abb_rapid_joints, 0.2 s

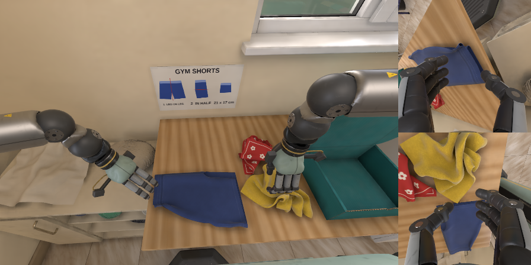R joints 124 56 -122 139 -75 15 -11, 349 -253 149, -9 1 -100, -100 -1 9, 39, tips 0 -29 145, 23 28 147, 0 28 147, -23 28 147. L joints 103 62 -118 126 -52 16 27, 379 168 88, -15 -46 -87, 56 68 -46, 58, tips 0 39 145, 23 -37 147, 0 -37 147, -23 -37 147. Torso joints 746. Base. Camera 133 -4 631, 66 -4 -75, -6 -100 0
T_ROB_R: MoveAbsJ [123.8,56.1,-121.8,138.9,-74.9,14.6,-11.4], vmax, fine, tool0;
T_ROB_R: g_MoveTo 39.0;
T_ROB_R: Set_thumb [0.0,-29.1,145.4];
T_ROB_R: Set_index [23.0,27.6,146.5];
T_ROB_R: Set_middle [0.0,27.6,147.0];
T_ROB_R: Set_ring [-23.0,28.0,146.8];
T_ROB_L: MoveAbsJ [103.4,61.8,-118.5,126.3,-52.1,16.2,27.3], vmax, fine, tool0;
T_ROB_L: g_MoveTo 57.9;
T_ROB_L: Set_thumb [0.0,38.9,144.7];
T_ROB_L: Set_index [23.0,-36.7,146.9];
T_ROB_L: Set_middle [0.0,-36.7,146.5];
T_ROB_L: Set_ring [-23.0,-36.9,146.8];
Set_torso [746.4];
Set_base [0.0,0.0,0.0];

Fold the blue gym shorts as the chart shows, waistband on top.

T_ROB_R: MoveAbsJ [125.3,58.5,-122.2,137.2,-77.2,14.1,-15.5], vmax, fine, tool0;
T_ROB_R: g_MoveTo 39.2;
T_ROB_R: Set_thumb [0.0,-29.3,145.3];
T_ROB_R: Set_index [23.0,27.7,146.5];
T_ROB_R: Set_middle [0.0,27.7,146.9];
T_ROB_R: Set_ring [-23.0,27.5,146.7];
T_ROB_L: MoveAbsJ [100.6,64.6,-117.9,124.2,-48.6,17.5,31.4], vmax, fine, tool0;
T_ROB_L: g_MoveTo 62.4;
T_ROB_L: Set_thumb [0.0,41.1,144.7];
T_ROB_L: Set_index [23.0,-39.7,146.9];
T_ROB_L: Set_middle [0.0,-39.7,146.6];
T_ROB_L: Set_ring [-23.0,-40.1,146.8];
Set_base [0.0,-0.2,0.0];
